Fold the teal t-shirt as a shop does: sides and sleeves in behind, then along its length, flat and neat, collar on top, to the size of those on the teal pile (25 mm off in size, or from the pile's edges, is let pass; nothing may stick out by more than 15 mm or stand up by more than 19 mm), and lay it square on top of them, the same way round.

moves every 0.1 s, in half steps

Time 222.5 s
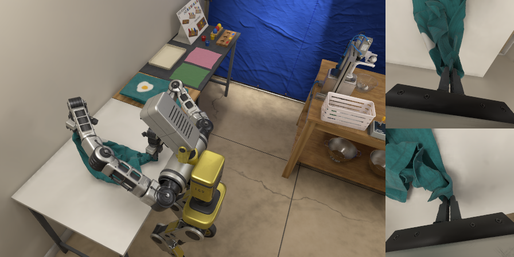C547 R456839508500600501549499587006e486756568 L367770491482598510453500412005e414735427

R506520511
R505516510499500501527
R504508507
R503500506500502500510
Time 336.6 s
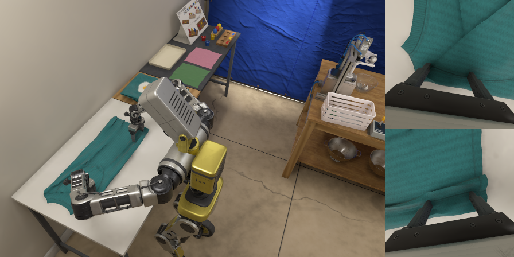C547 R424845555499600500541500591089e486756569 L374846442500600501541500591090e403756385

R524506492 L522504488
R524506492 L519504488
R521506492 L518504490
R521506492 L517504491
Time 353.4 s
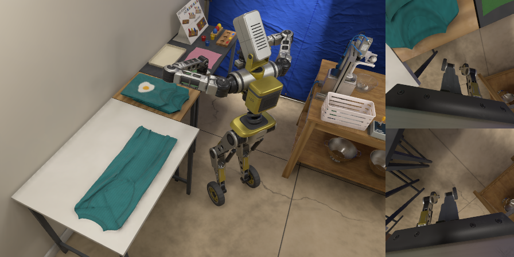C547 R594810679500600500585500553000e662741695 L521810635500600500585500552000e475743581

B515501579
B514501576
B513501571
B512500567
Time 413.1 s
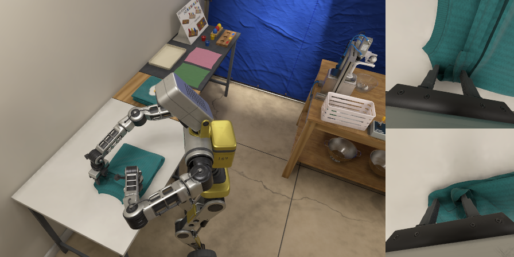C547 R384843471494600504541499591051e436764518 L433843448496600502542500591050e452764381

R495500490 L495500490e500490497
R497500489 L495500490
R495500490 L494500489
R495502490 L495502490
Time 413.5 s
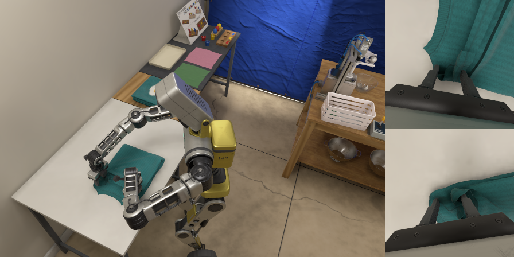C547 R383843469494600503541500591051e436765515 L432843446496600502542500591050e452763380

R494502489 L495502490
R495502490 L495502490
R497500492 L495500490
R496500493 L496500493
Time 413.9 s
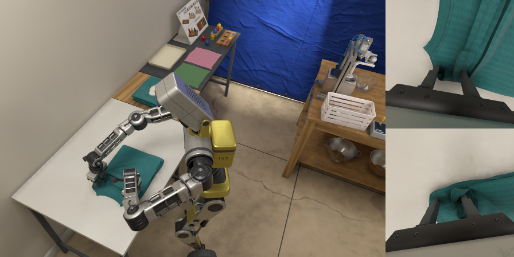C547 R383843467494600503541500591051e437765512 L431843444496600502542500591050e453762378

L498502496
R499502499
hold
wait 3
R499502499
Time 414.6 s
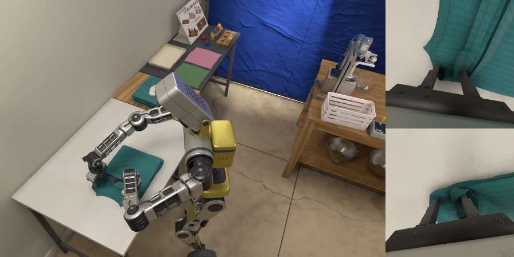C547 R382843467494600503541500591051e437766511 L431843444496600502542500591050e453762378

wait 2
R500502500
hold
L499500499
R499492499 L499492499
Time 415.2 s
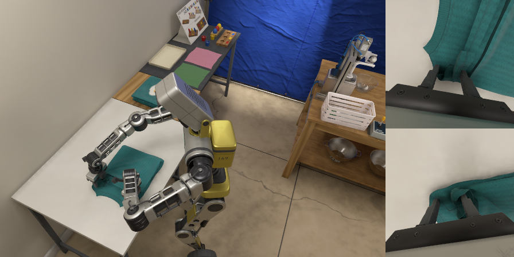C547 R382843467494600503541500591051e437766511 L431843444496600502542500591050e453762378

R499484499 L500482500
R500474500 L500474500
R501470501 L499470501
R500464503 L500466503
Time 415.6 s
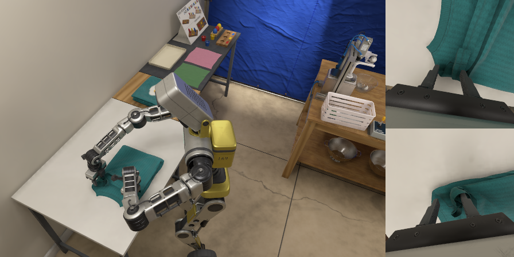C547 R382837467493600503541500591051e436763513 L431837444495600502542500591050e453760377

R502466504 L500466506
R503466506 L500466508
R505468510 L500468511
R505472510 L500474511
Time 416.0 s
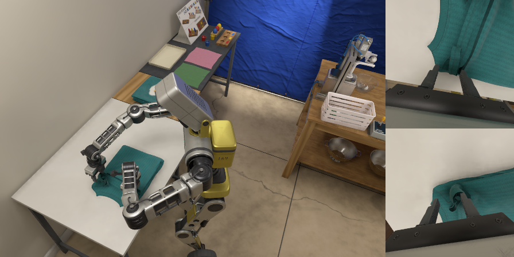C547 R383830469493600503541500591051e435758517 L431830446495600502542500591050e453757377

R503480508 L500480508
R502488504 L500488506
R501496501
hold
hold
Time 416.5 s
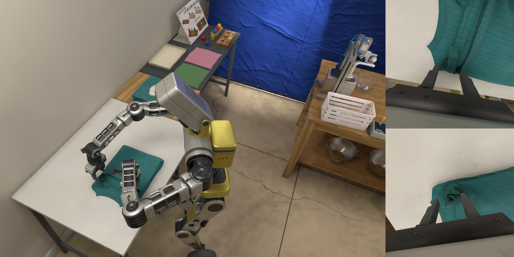C547 R384828469493600503541500591051e434756520 L431828447495600502542500591050e452755378

hold
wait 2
R502504504496500502497 L507504501497500500500
R500508508492500500500 L511508502494500503497
R500510511490500502500 L513510504492500503500
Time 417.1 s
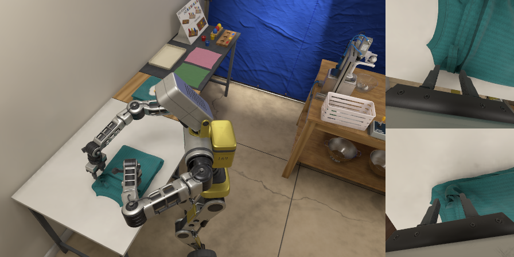C547 R384829471493600499541503591048e434756522 L433829447494600499542503591047e452756379

R500510508490500502500 L513510504489500503500
R500510508487500502500 L513512504489500503500
R500512508487500502500 L514512502487500502500
R500514508487500502500 L513514501486498503500
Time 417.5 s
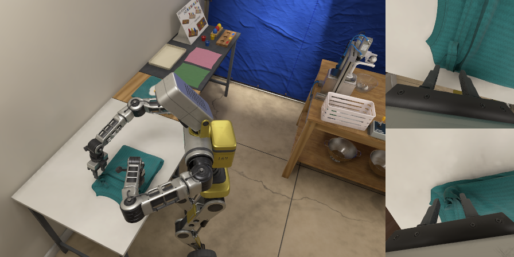C547 R384832472491599491541512590048e434758529 L436831448493599490542512590047e449756384

R500514506484500502496 L511516500486498503497
R499514504483500503500 L510516501484500502500
R499516501484498502500e504508525 L507516498483500503500
R499516499487498502500 L503518497487500505500
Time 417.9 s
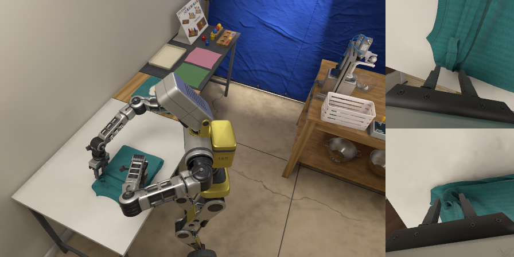C547 R384835473490597480540523589044e435760535 L438835448490597479540523588044e446758390

R499516499490500502500 L501520496492500503500
R498520496 L500520494e498506511
R498520493 L498520493e499502507
R495514490 L497514492e501502499
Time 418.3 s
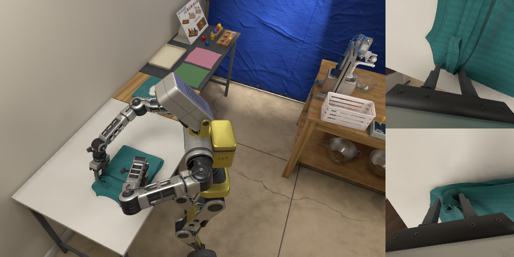C547 R383839472489597477540526588044e435762536 L437839446489597476540526588044e446759393

R494508489 L495506490
R494504486 L494502486
R494502480 L491502483
R492500479 L491502480
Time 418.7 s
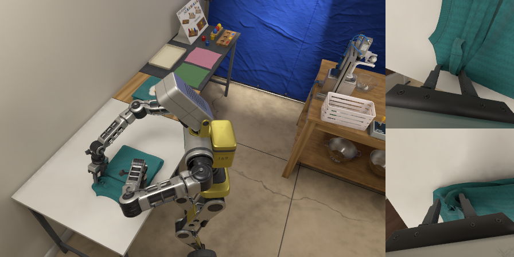C547 R382839469489597477540526588044e435764532 L436840443489597477540526588044e447759390

R489500479 L489502479
R489502479 L491500478
R489500479 L489500479
R492500482 L491500480
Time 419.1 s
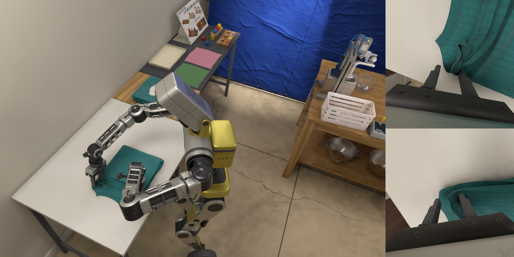C547 R379839464489597477540526588044e435765525 L434840439489597477540526588044e448758386

R492500485 L491500483
R492500485 L492498485
R492500485 L492498485
R494500483 L494498486
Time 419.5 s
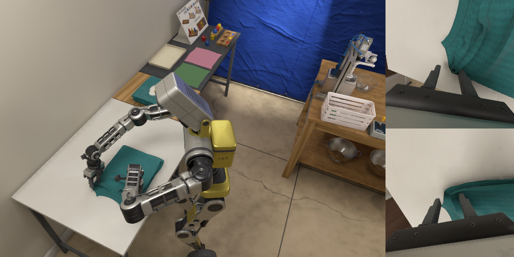C547 R378839461489597477540526588044e436766520 L432840436489597477540526588044e449757384

R494500486 L495500487
R494500489 L495500487
R494500489 L494498489
R494500489 L495498490
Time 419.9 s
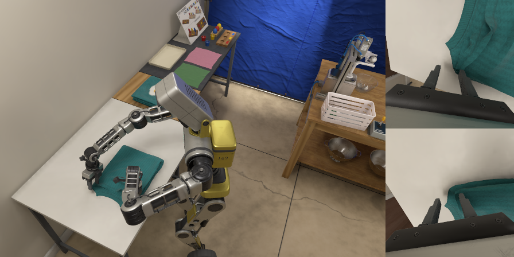C547 R377839458489597477540526588044e436766516 L431839433489597477540526588044e450757382

R495500490 L497500492
L497500494
hold
L500500500
hold
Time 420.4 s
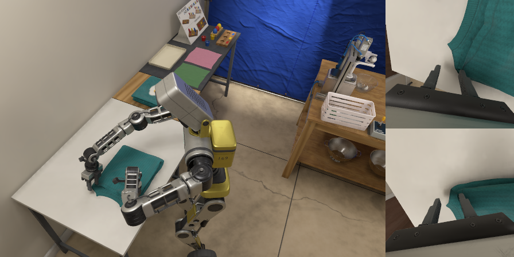C547 R376839458489597477540526588044e437767513 L431839432489597477540526588044e451757381

hold
R500500500500500500503
R502492504503500500500 L500492506504500498500
R503484508508500500500 L499484510508500497505
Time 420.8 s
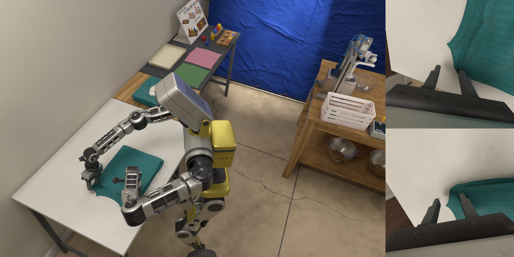C547 R377838458489597478540524588047e437766514 L431838433490597479540524588044e451756380

R507478512511500500500 L499480513511500497500
R509476514511502500503 L500478514514500497500
R509476517514502500500 L499478518515500495500
R509478517516500501500 L499480518517500494500
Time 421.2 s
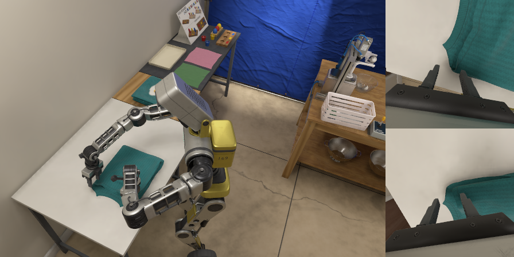C547 R378833461489599488541516590050e436762516 L431834436493599489541513590049e453755377

R509482517514500502500 L499482518517500494500
R510486518513500501500 L501484517515500495500
R509490517510500501500 L502488516514502497500
R507494512510502501500 L500492511511500497500
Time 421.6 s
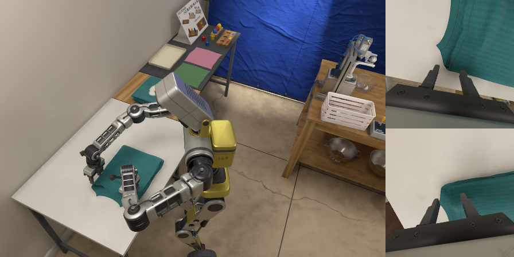C547 R380831465488599496541509591050e435758518 L431831440496600500542502591049e455755375

R504498507 L500496506
L500498503503500500500
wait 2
R500500500
hold
R500500503 L499502501 B500500501
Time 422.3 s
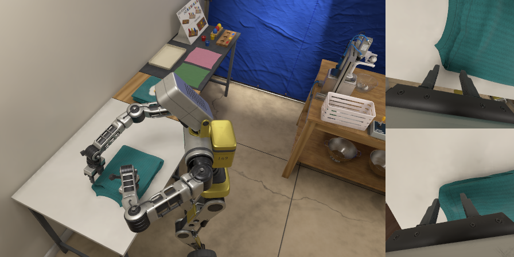C547 R381831465488599498542507591050e435757518 L431830440497600502542500591049e455755374

R500500506 L497502503 B500500503
R499500507 L497500506500502500500 B500500507
R499500510500502500500 L499500507 B500500511
R499500513500504500500 L497500509500504500500 B500500515
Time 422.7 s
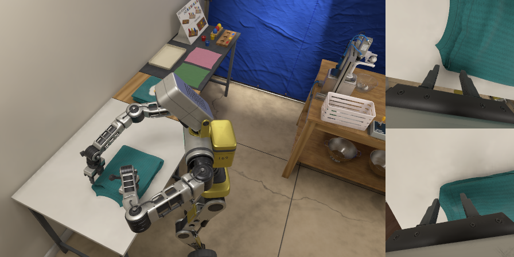C547 R381831464488599498540507591050e434757517 L431830439497600502541500591049e456755373

R498500520500504500500 L496500513500504500500 B500500517
R498500526500504500500 L495500517500506500500 B500500519
R498500531500506500500 L492500520500506500500 B500500521
R498500537500508500500 L492500523500506500500 B500500522
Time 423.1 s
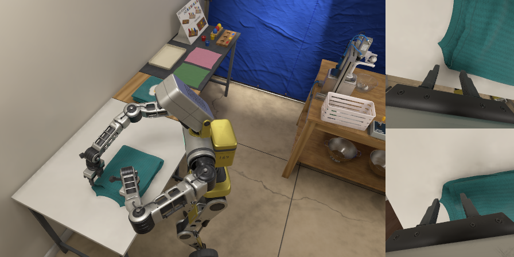C547 R381831461488599498538507592050e430756517 L432830438497600502539500592049e460755373

R498500540500508500500 L491500524500508500500 B500500522
R497500541500508500500 L491500527500508500500 B500500521
R497500541500508500500 L491500527500508500500 B500500520
R497500538500508500500 L490500526500508500500 B500500518
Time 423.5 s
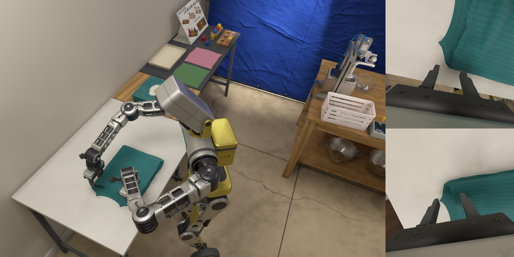C547 R381831461487599497538507592050e427755519 L432830437497600501539500592049e463756373

R498500537500508500500 L489500523500508500500e484492523 B500500516
R498500534500506500500 L492500520500506500500e485492522 B500500513
R497500530500506500500 L494498519500506500500e488498519 B500500509
R497500524 L495498517500506500500e491506516 B500500505
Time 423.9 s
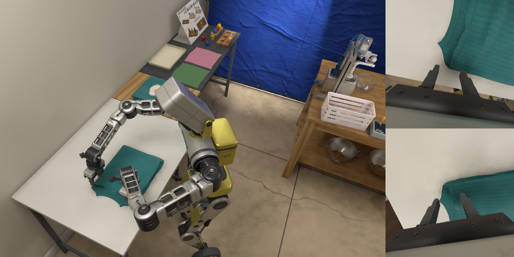C547 R381830462487599497539507592050e424754522 L432830438497600501540500592049e464755375

R499500521501504499500 L495500514500504500500e493502510
R501500517501504499500 L496502510500502500500
R499500513 L496500507500502500500
hold
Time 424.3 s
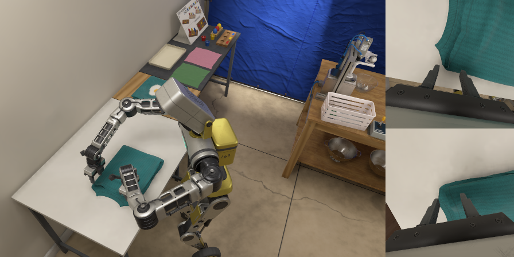C547 R381831465488599498541507591050e424754524 L431830440497600501542500591049e463755377

hold
L500500500
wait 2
R499506499503500497500 L500506500501500499500
R497514494507500496500 L500514500504500498500
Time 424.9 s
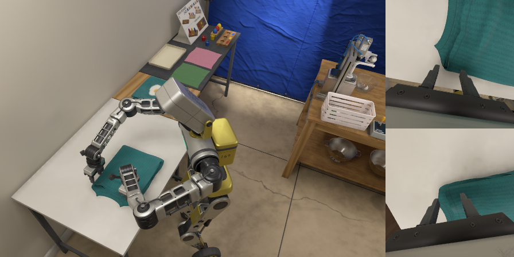C547 R380831466488599499541506591050e424754524 L431831441497600502542500591049e463756377

R497518492511502494500 L497520500507500498500
R497520492512502493503 L497522500508500497497
R497522494512500493500 L499524501510500495500
R497526494514500491500 L499526501510500495500
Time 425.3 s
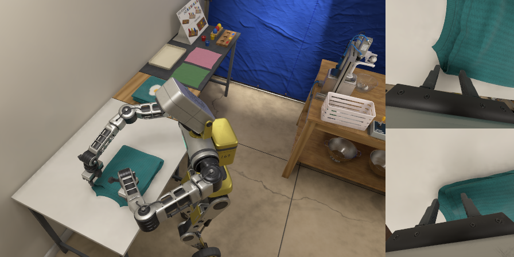C547 R380835464494600507542496591053e425758514 L430835441500600508542493591046e464759376

R498526496515502490500 L500526503510500495500
R503524497514502491500 L500524503510500495500
R503524500508500494500 L500524500
R501524501 L500524500503500500500
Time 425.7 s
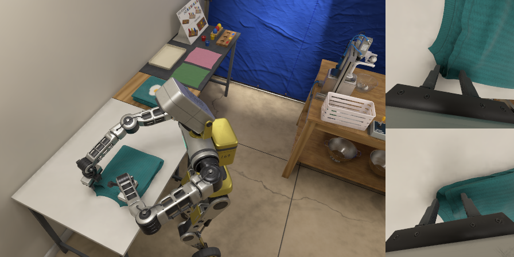C547 R380840463500599516542485589053e428764503 L430841441503599514542486590046e465764375

R500520500 L500522500
R499518499501500501500 L500518500
R499516499 L500514500
R500514500 L500512500
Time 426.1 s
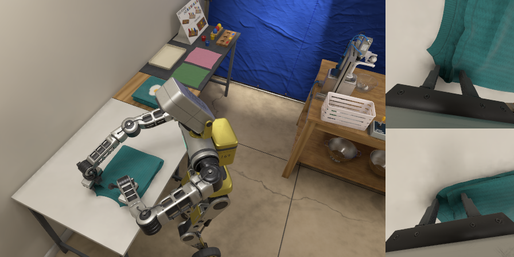C547 R380844463500598517542484589053e430767500 L430845441502599514542486590046e465766376

L500508500
R500506500500500500493 L500504500500500500494
R500506503 L501504501
R503506506500500500494 L502504504500500500490
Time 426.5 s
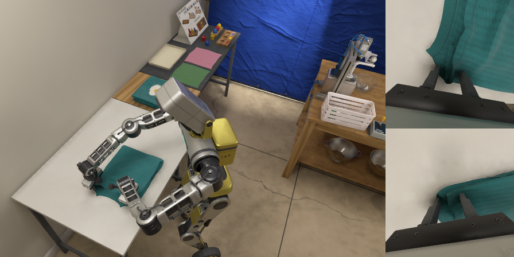C547 R380845463500599517542484590046e430767500 L430845441502599514542486590046e465766376

R503506508 L503504506
R503506508500500500494 L503504506499500499490
R504506507 L503504506499500499490
R503506506500500500493 L502506504500500500490
